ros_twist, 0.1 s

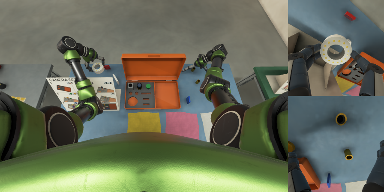R 618 -430 70, -6 0 -100, -4 -100 0, 126, tips 0 -103 127, 12 102 129, -12 102 129. L 576 338 204, 0 0 -100, 47 -88 0, 72, tips 0 45 145, 12 -44 146, -12 -44 146. Base. Head 0 69. Camera 92 0 866, 36 0 -93, 0 -100 0

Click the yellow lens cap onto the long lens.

right_twist: {linear: {x: -0.003, y: -0.001, z: -0.019}, angular: {x: 0.00, y: 0.00, z: 0.00}}
right_gripper: {position: 0.126}
right_thumb: {thumb_x: 0.000, thumb_y: 0.000, thumb_z: 0.000}
right_index: {index_x: 0.000, index_y: 0.000, index_z: 0.000}
right_middle: {middle_x: 0.000, middle_y: 0.000, middle_z: 0.000}
left_twist: {linear: {x: 0.000, y: 0.000, z: 0.000}, angular: {x: 0.00, y: 0.00, z: 0.00}}
left_gripper: {position: 0.057}
left_thumb: {thumb_x: 0.000, thumb_y: 0.000, thumb_z: 0.000}
left_index: {index_x: 0.000, index_y: 0.000, index_z: 0.000}
left_middle: {middle_x: 0.000, middle_y: 0.000, middle_z: 0.000}
cmd_vel: {linear: {x: 0.000, y: 0.000}, angular: {z: 0.00}}
head: {pan: 0.00, tilt: 0.00}
